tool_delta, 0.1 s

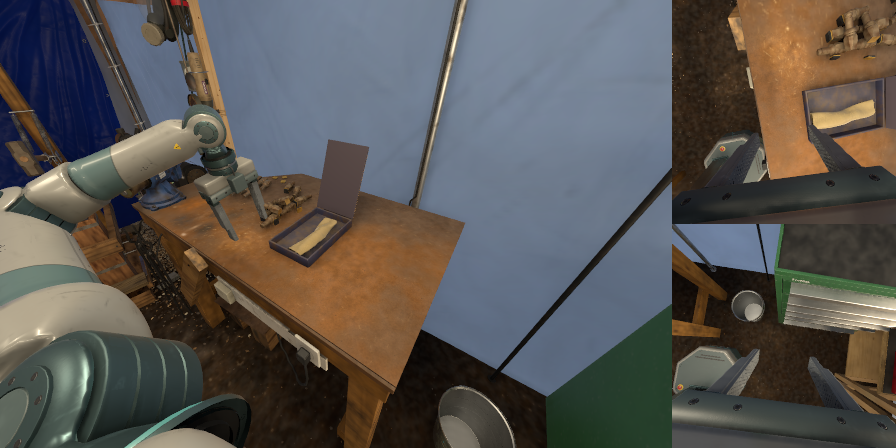R 669 403 -143, 12 98 17, 82 0 -57, 90. L -238 362 515, 8 99 12, 56 -14 81, 90. Base. Head 35 35. Camera 601, 0 57 82, 100 0 0

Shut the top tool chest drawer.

done
